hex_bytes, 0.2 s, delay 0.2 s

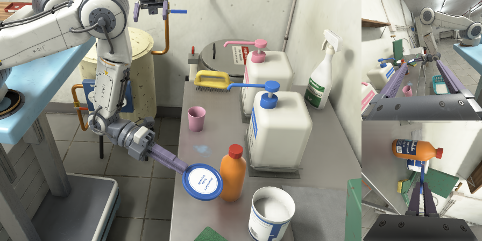R 3 607 533, 85 23 -48, 21 -97 -9, 8. L -97 416 996, 1 7 -100, -100 7 -1, 80. Camera 744, 0 65 76, 100 0 0

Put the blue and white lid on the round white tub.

8418F09FD7E88827F8EFE800800800800800800000
